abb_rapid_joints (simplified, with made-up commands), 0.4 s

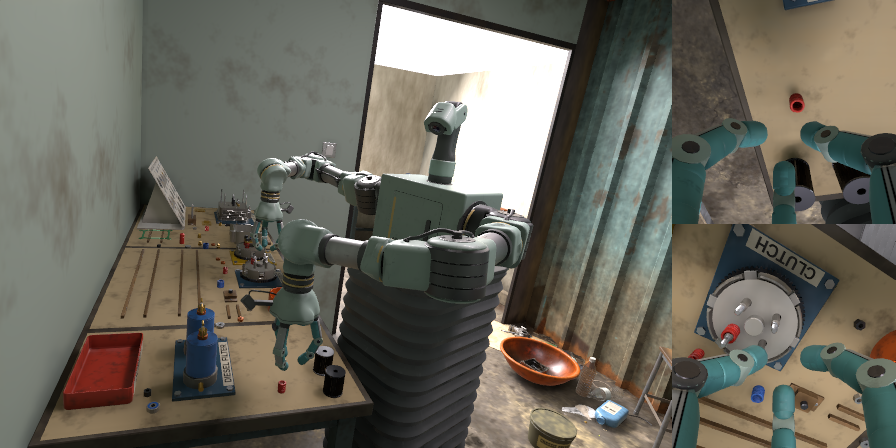R joints 68 101 -67 134 -120 107 110, 256 -455 134, 0 0 -100, 36 93 0, 30, tips 0 -23 147, 20 11 147, -20 11 147. L joints 92 22 -98 98 -119 100 -45, 490 64 90, -1 0 -100, 0 -100 0, 30, tips 0 23 146, 20 -12 146, -20 -12 146. Torso joints 388. Base. Camera 919 647 550, -63 -74 -24, -77 62 13
T_ROB_R: MoveAbsJ [68.1,101.3,-67.0,133.7,-120.1,106.8,110.4], v10, fine, tool0;
T_ROB_R: g_MoveTo 29.8;
T_ROB_R: Set_thumb [0.0,-23.0,146.5];
T_ROB_R: Set_index [19.8,11.5,146.6];
T_ROB_R: Set_middle [-20.0,11.2,146.7];
T_ROB_L: MoveAbsJ [92.4,21.8,-97.9,97.8,-119.4,99.8,-45.0], v10, fine, tool0;
T_ROB_L: g_MoveTo 30.1;
T_ROB_L: Set_thumb [0.0,22.9,146.2];
T_ROB_L: Set_index [20.1,-11.5,146.5];
T_ROB_L: Set_middle [-20.1,-11.5,146.5];
Set_torso [387.6];
Set_base [0.0,0.0,0.0];

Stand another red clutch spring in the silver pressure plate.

T_ROB_R: MoveAbsJ [68.0,101.1,-67.3,133.8,-120.1,106.4,110.7], v10, fine, tool0;
T_ROB_R: g_MoveTo 30.0;
T_ROB_R: Set_thumb [0.0,-23.1,146.5];
T_ROB_R: Set_index [20.1,11.7,146.5];
T_ROB_R: Set_middle [-19.4,10.7,146.4];
T_ROB_L: MoveAbsJ [88.3,19.2,-97.7,95.9,-122.7,98.4,-43.1], v100, fine, tool0;
T_ROB_L: g_MoveTo 30.6;
T_ROB_L: Set_thumb [0.0,23.0,145.8];
T_ROB_L: Set_index [20.4,-11.6,146.6];
T_ROB_L: Set_middle [-20.4,-11.6,146.6];
Set_torso [388.5];
